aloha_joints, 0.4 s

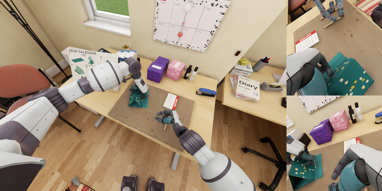R joints 7 40 -31 133 3 -44 101, 470 -49 89, 23 79 -57, 91 -38 -16, 1, tips 21 42 154, 24 74 155, 9 54 93. L joints 69 36 -62 96 70 -83 -53, 641 122 66, 8 35 -93, 21 91 36, 34, tips 24 -21 138, 23 -96 140, 8 -54 93. Torso joints 498. Base. Head 8 55. Camera 176 10 720, 57 8 -82, 14 -99 0
[1.198, 0.629, -1.089, 1.675, 1.219, -1.453, -0.918, 0.29, 0.024, -0.021, 0.138, 0.023, -0.096, 0.140, 0.008, -0.054, 0.093, 0.122, 0.690, -0.537, 2.319, 0.051, -0.776, 1.763, 0.01, 0.021, 0.042, 0.154, 0.024, 0.074, 0.155, 0.009, 0.054, 0.093, 0.498, 0.000, 0.000, 0.000, 0.141, 0.953]

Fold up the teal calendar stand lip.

[1.217, 0.621, -1.129, 1.687, 1.246, -1.497, -1.107, 0.16, 0.023, -0.024, 0.137, 0.024, -0.090, 0.139, 0.008, -0.054, 0.093, 0.123, 0.690, -0.538, 2.319, 0.051, -0.776, 1.763, 0.01, 0.020, 0.042, 0.154, 0.024, 0.075, 0.155, 0.009, 0.054, 0.093, 0.498, 0.000, 0.000, 0.000, 0.142, 0.953]
